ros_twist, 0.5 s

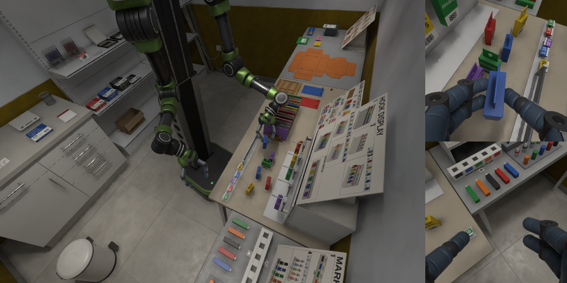R 430 -400 223, 60 -22 -77, -34 -94 0, 64, tips 0 -41 145, 12 40 146, -12 40 146. L 513 45 132, 37 -61 -70, -85 -52 0, 14, tips 0 15 145, 12 -16 147, -12 -17 146. Base. Camera 825 -608 996, -49 41 -77, 74 66 -12

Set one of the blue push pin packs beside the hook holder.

right_twist: {linear: {x: 0.000, y: 0.000, z: 0.000}, angular: {x: 0.00, y: 0.00, z: 0.00}}
right_gripper: {position: 0.064}
right_thumb: {thumb_x: 0.000, thumb_y: 0.000, thumb_z: 0.000}
right_index: {index_x: 0.000, index_y: 0.000, index_z: 0.000}
right_middle: {middle_x: 0.000, middle_y: 0.000, middle_z: 0.000}
left_twist: {linear: {x: 0.001, y: 0.006, z: -0.086}, angular: {x: 0.01, y: 0.00, z: 0.01}}
left_gripper: {position: 0.000}
left_thumb: {thumb_x: 0.000, thumb_y: 0.000, thumb_z: 0.000}
left_index: {index_x: 0.000, index_y: 0.000, index_z: 0.000}
left_middle: {middle_x: 0.000, middle_y: 0.000, middle_z: 0.000}
cmd_vel: {linear: {x: 0.000, y: 0.000}, angular: {z: 0.000}}
